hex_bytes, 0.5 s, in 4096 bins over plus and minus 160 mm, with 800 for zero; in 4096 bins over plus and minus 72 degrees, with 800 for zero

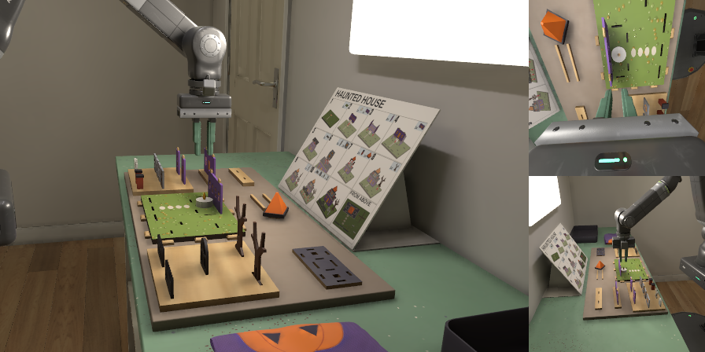R -124 231 1062, 0 100 0, -95 0 -31, 16. Base. Camera 366, 1 26 97, 100 -4 0

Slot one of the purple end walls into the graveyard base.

3778F4803800800800D9E800800800
